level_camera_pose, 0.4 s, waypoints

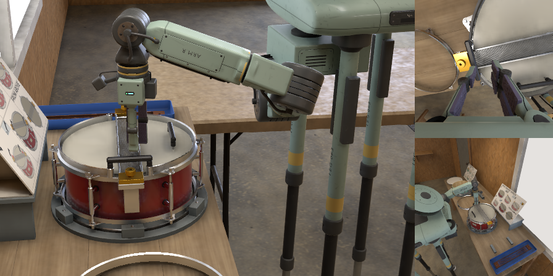R -150 612 1355, 0 100 0, 8 0 100, 31. Base. Camera 1658, 0 41 91, 100 -1 0
R462653589500600500508500600031 B500500500

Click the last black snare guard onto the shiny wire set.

R470653604500600499563500578031
